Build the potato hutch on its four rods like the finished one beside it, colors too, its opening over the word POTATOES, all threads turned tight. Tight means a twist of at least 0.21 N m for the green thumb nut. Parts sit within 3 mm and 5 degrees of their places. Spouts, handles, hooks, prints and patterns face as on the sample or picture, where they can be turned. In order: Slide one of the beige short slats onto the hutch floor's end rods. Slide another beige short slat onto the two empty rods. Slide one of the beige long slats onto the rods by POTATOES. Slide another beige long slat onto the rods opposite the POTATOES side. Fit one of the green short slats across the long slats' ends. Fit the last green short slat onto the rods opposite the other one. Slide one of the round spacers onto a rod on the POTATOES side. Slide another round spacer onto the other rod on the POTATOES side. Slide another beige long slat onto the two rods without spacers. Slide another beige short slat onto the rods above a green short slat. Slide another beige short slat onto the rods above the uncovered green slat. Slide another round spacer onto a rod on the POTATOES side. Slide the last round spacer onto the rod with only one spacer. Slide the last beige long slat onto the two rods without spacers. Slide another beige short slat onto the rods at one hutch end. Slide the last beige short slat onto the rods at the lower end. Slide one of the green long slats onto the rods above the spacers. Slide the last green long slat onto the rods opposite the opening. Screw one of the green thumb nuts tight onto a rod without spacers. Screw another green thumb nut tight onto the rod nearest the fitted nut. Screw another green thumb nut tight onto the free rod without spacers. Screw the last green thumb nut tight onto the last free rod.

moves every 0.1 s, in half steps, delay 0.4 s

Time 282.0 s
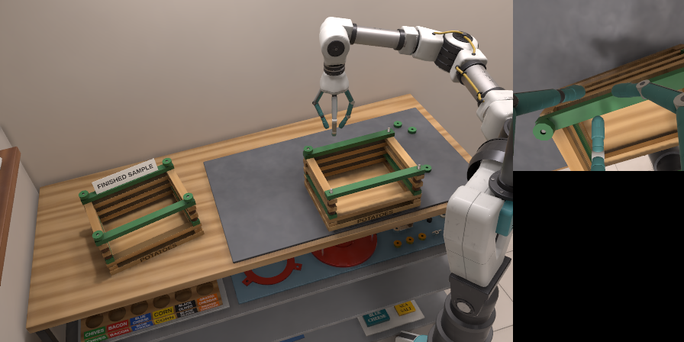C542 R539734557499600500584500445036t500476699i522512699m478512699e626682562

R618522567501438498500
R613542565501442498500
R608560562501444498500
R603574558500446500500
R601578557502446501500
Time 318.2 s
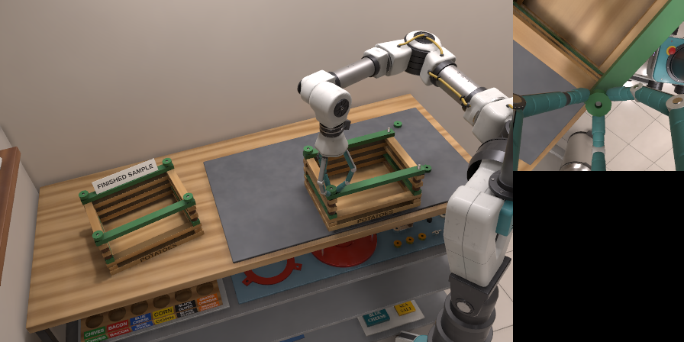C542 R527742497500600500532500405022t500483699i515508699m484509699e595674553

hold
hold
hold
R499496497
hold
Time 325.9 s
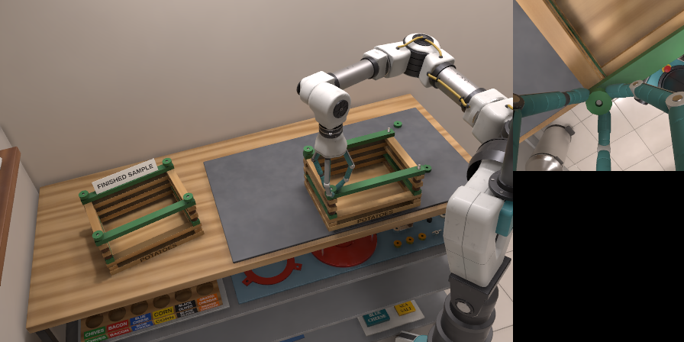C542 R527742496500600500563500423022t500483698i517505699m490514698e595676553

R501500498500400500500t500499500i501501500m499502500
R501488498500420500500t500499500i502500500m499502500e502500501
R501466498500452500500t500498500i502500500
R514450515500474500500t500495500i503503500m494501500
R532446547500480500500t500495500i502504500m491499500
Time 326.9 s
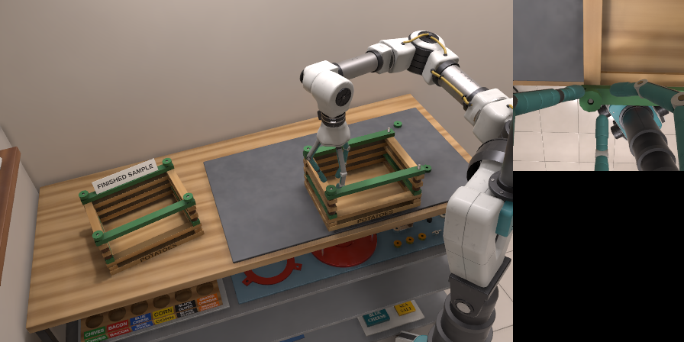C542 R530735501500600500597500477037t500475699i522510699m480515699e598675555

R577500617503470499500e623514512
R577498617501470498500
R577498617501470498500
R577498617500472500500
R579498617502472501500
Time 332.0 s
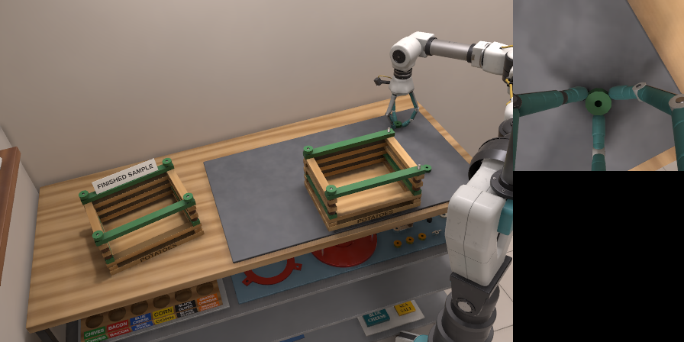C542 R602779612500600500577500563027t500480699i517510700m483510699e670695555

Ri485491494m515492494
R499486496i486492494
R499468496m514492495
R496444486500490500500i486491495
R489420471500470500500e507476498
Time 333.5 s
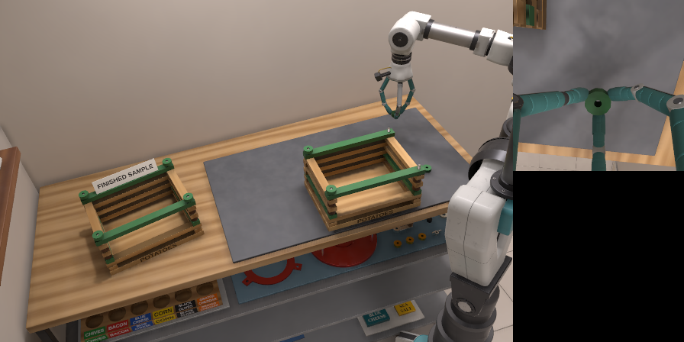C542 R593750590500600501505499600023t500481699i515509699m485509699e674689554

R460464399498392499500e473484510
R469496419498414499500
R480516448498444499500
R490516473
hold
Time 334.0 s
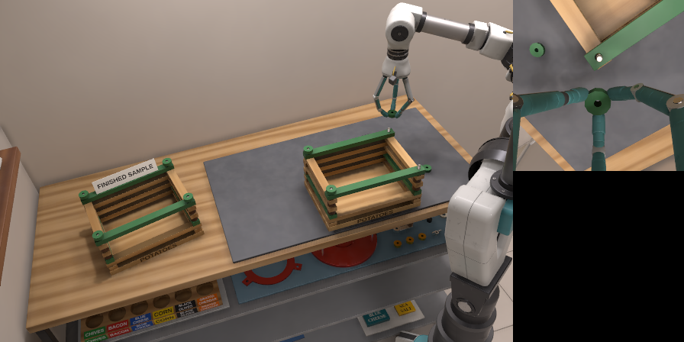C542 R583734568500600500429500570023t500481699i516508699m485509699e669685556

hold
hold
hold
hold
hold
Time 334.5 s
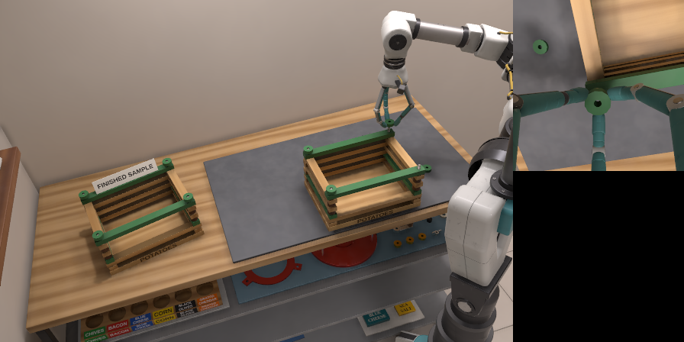C542 R580736560500600500410501544023t500481699i516508699m485509699e666684557

hold
R501498498
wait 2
R499504497m512490495
R499510497
R499514497
R499514496
R499514496
R501512496
hold
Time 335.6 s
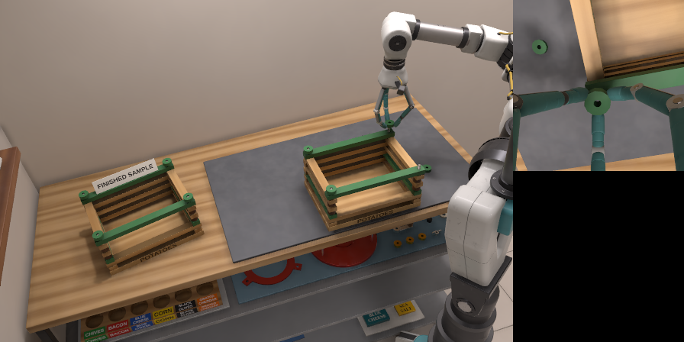C542 R580737560500600500410501544023t500481699i515508699m484508699e666685557

hold
hold
hold
R501500496t500517494i480486491m520487492
R501502496500506500500t500520493i478484490m523486490
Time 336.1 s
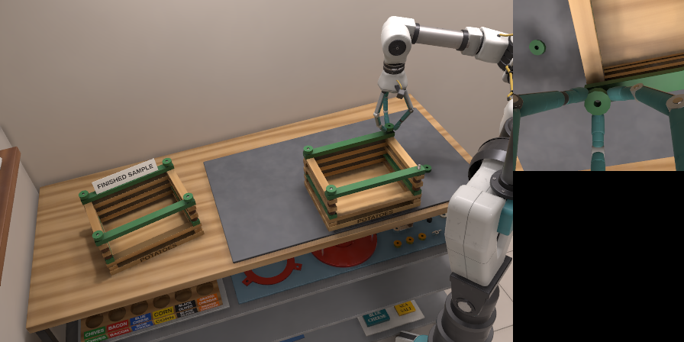C542 R580740560500600499410500544023t500481699i515508699m484508699e667686557

R501502496502544501500
R501500496502588501500i477483489m522484490
R501500496500622500500
R501500496500636500500
R501500496500642500500e505496498
R501500496500642500500
R499500496500642500500
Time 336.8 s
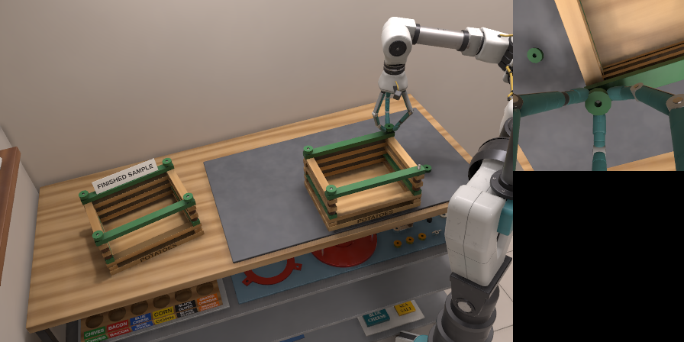C542 R580741560500600500421500562023t500482698i516508699m486510699e667686556

R499500496500642500500
R499500496500642500500
R499500496500642500500
R499500497500642500500i476485489m521482490e507498498
R499500497500642500500
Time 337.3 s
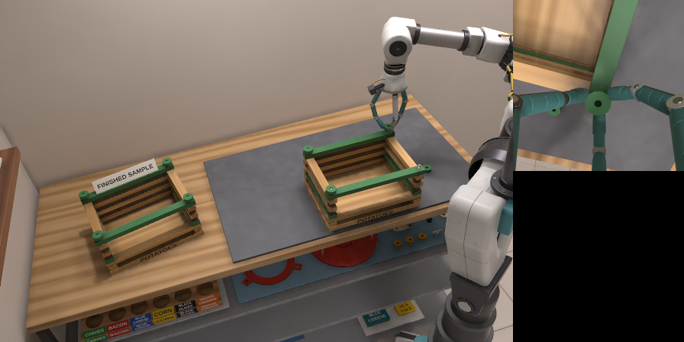C542 R580741560500600500509500600022t500482698i516508699m485509699e667685556

R499500497500642500500
R499500497500642500500i478484490
R499500497500642500500
R499500497500644500500e505496498
R499500497502644501500
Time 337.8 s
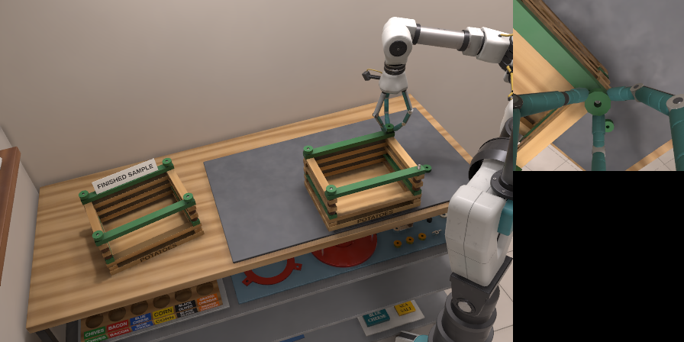C542 R580741560500600500590500544022t500482698i515508699m485509699e667685556

R499500497502642501500
R499500497500642500500
R498500499500642500500
R498500499500642500500
R500500500500642500500e503496499
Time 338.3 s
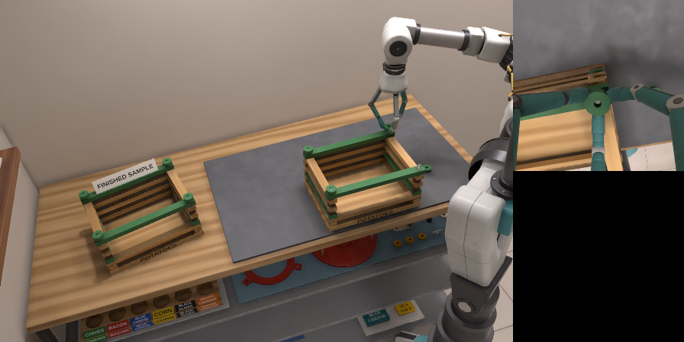C542 R580741560500600500584500446022t500482698i515508699m485509699e667685556

R500500500500642500500
R500500500500644500500
R500500500500644500500
R501500498500642500500
R501500498501642498500e507496498
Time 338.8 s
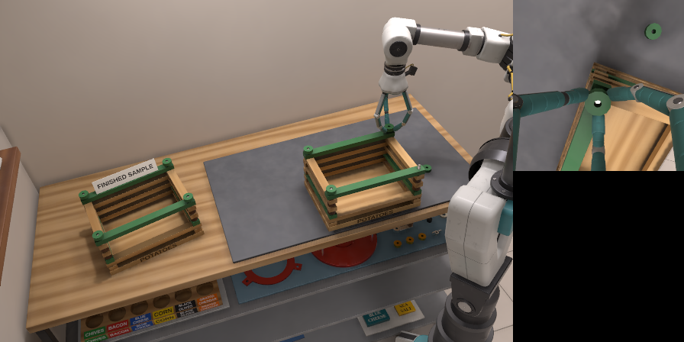C542 R580741560500600500498500400022t500482698i515508699m485509699e667685556

R503500499501634498500
R503500499500598500500
R503500499500554500500i478483490
hold
hold
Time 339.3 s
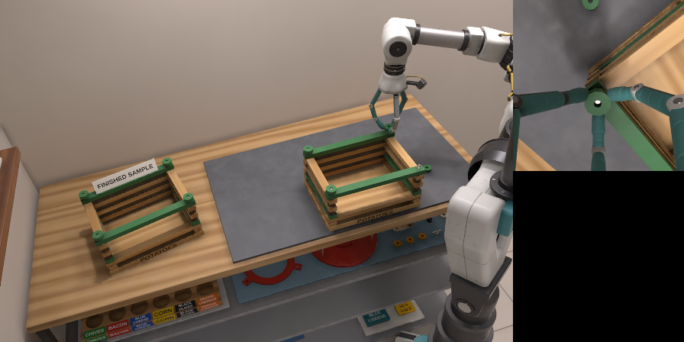C542 R580741560500600500413500450022t500482698i515508699m485509699e667685556

hold
hold
R503498499500498500500t500509497i489491496m511491496
R503496499500494500500t500499500i500500501m500500501
R503496499500492500500i501500500m499500500
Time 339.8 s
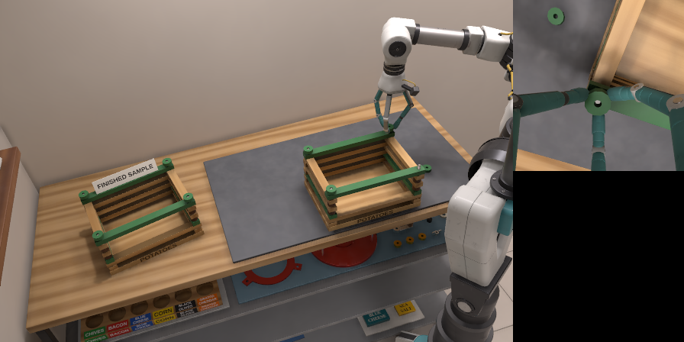C542 R580741560500600500400500491022t500482698i515508699m485509699e667684556

R501494496500482500500t500499500i501500500m499501500
R501496496500446500500t500498500i501500499m498500499
R501496496500404500500t500497500i501500499m498501499
R501496496500374500500t500498500i501500499
R499496497502362501500t500501500
R499498497502358501500t500500501i502501500m498501500e503498499
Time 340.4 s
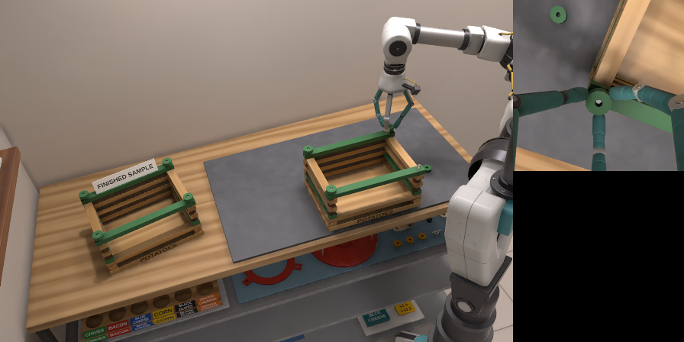C542 R580741560500600500401500485027t500480698i517510700m483510699e668684556

R499498497502356501500t500499501i502501501m498501501
R499496496500356500500
R501498496501356498500t500499500i501501500
R499498496501356498500t500499500
R499498497500356500500t500499500i501501500
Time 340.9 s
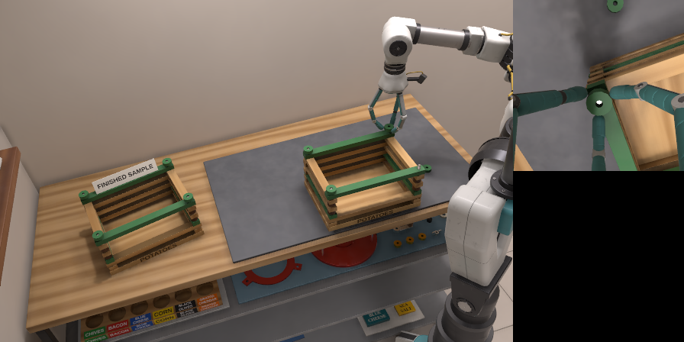C542 R580741560500600500451500413032t500478699i519511699m481512698e667685556

R499496497500356500500t500499500e507498498
R501498498500356500500
R501498496500356500500
R499496496500356500500
R499496496500356500500
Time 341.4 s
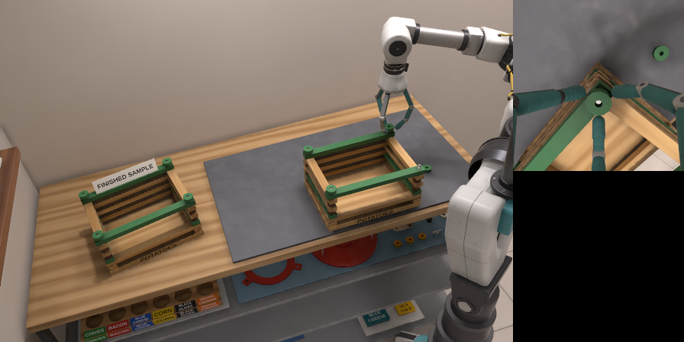C542 R580741560500600500550500414035t500476699i521512699m479512699e667685556

R499496497500356500500
R499498497500356500500
R501498498500356500500e507502498
R501498498500356500500
R501498496500356500500
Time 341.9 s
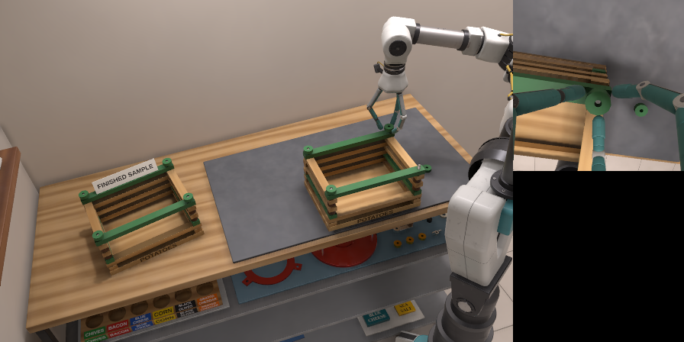C542 R580740560500600500600500499036t500476699i521512699m479512699e667685556

R499498496500356500500
R499498496500358500500e505496498
R499496496500358500500
R499496497500356500500
R501498496498356499500
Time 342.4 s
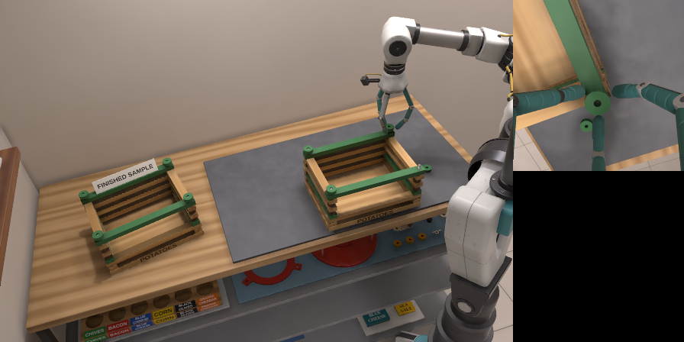C542 R580741560500600500551500586036t500476699i521512699m479512699e667686556

R501498498498356499500
R499498497500356500500
R499496497500364500500
R499498496500402500500
R501498496500446500500
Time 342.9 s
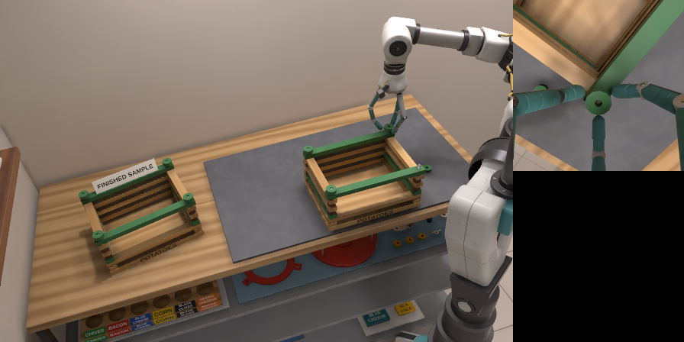C542 R580741560500600500452500588036t500476699i521512699m479512699e667686556

hold
hold
hold
R499496497
hold
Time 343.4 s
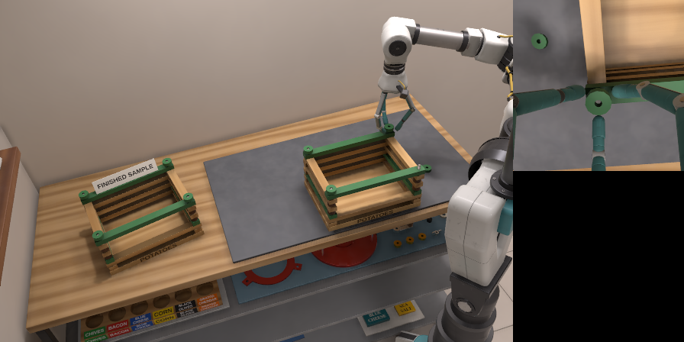C542 R580741560500600499406500533036t500476699i521512699m479512699e667687557

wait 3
R499496497500502500500t500504500i496498500m504498500
R499496497500504500500
R499496496500506500500t500504500i496497500m504498500
R499498496502506501500t500504500i496497500m504498500
R499498496502506501500t500499500i496497500m504498500
R501498498500514500500t500501500i499500500m500499500e505494498
R501498498500550500500t500508497i490495496m509494496
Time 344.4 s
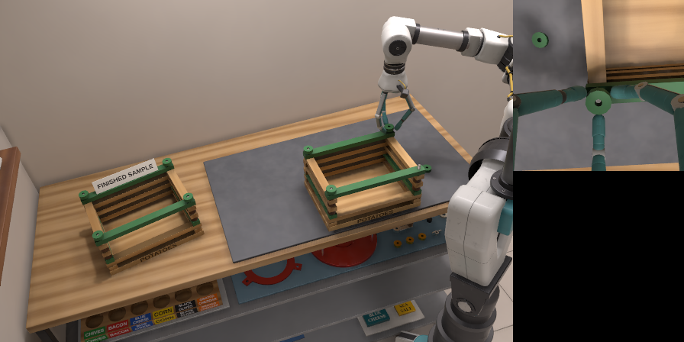C542 R580740560500600499406500533030t500479699i518511699m482511699e667687557

R501498498500592500500t500517495i480489492m519489492
R501498496500624500500t500521492i473485488m525485489
R501498496500638500500t500520493
R499496497500642500500i473488489m524484490e503496499
R499496497500644500500t500518494
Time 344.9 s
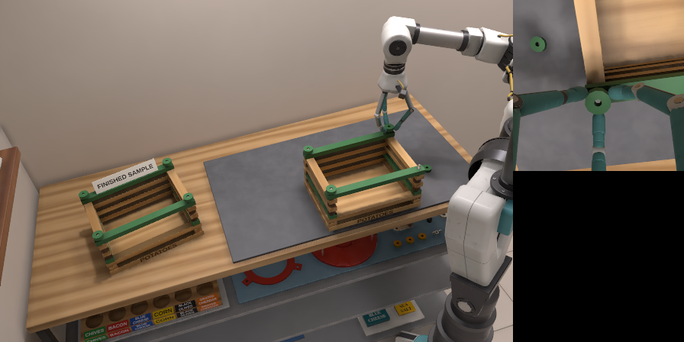C542 R580740560500600500410500543026t500480699i517509700m484510699e667686556

R499496497500644500500i472489489m523483489
R501496498500644500500
R501496498500644500500t500512496i481493493m516488493
R501496496500644500500e505498498
R501496496500644500500i481493493
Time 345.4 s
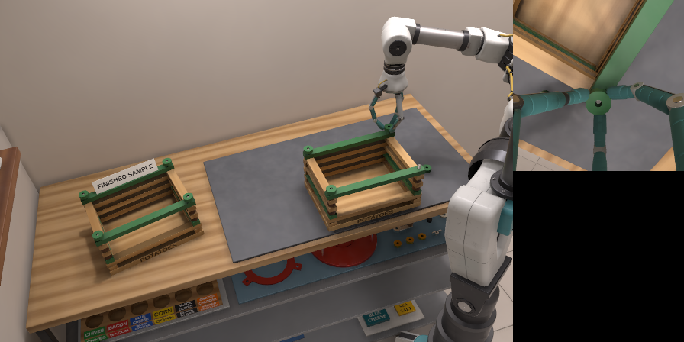C542 R580741560500600500483500598022t500482698i516507699m486510699e667686556

R499496496500644500500
R499498496500644500500
R499496496500644500500
R499496496501644498500e504498499
R499496496501644498500
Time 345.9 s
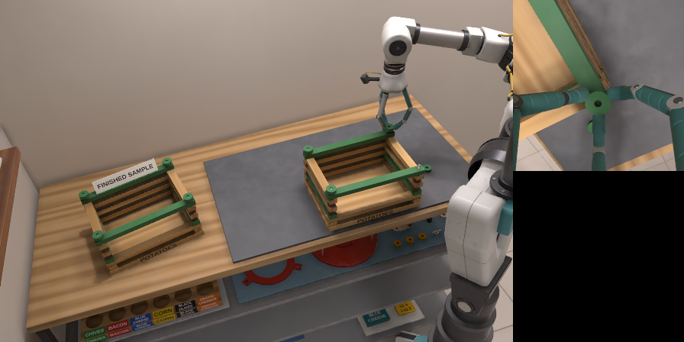C542 R580741560500600500576500565023t500482698i516508699m485509699e667685556

R499496496500644500500
R499496496502644501500
R499496496502646501500t500513496i479492492m519488492e505496498
R499496497500646500500t500514496i478492492m520487492
R499496497500644500500t500512497i480493493m518489493
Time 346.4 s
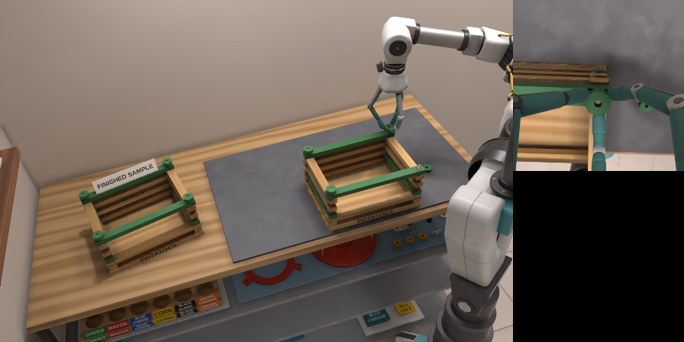C542 R580741560500600500595500468023t500482698i516509699m485509699e667685556

R499498497500644500500t500513496i479493492m519487492
R499496497500644500500t500515495i476491491m521486491
R499496497500644500500t500517494i474489489m524484489e503496499
R499496497500644500500t500518494i472489489m525484489
R499496497500644500500
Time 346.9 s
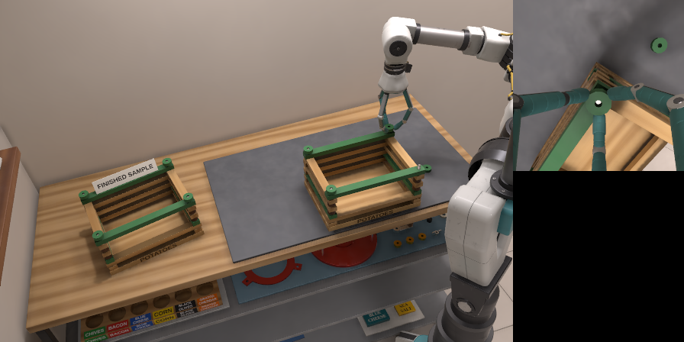C542 R580741560500600500520500402023t500482698i516509699m485510699e667685556

R499496497501644498500
R499496497501636498500
R499496497502598501500
R499496497502554501500
hold
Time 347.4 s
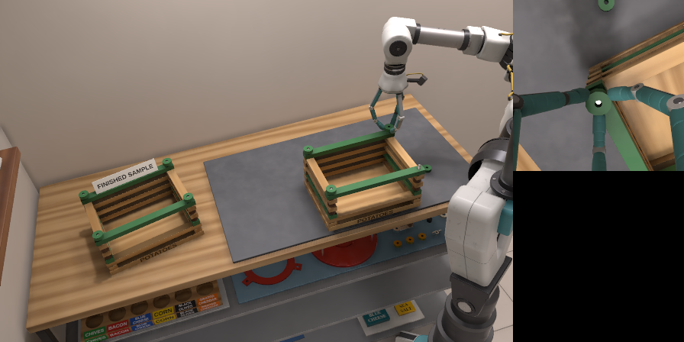C542 R580741560500600500426500433023t500483698i515509699m485510699e667684556

R499496497500506500500
hold
hold
R499496497500498500500t500509497i486495495m513492495
R499496497500496500500t500499500i500500501m501500500
